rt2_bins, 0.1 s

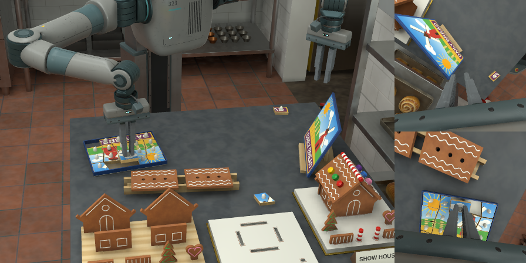R 508 -458 59, 0 0 -100, -24 -97 0, 11. L 702 146 238, 0 0 -100, -94 -34 0, 22. Base. Camera 1844 -1159 1048, -69 50 -52, 57 82 3

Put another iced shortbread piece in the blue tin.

0 128 129 123 128 128 128 238 128 128 128 128 128 128 211 128 128 128
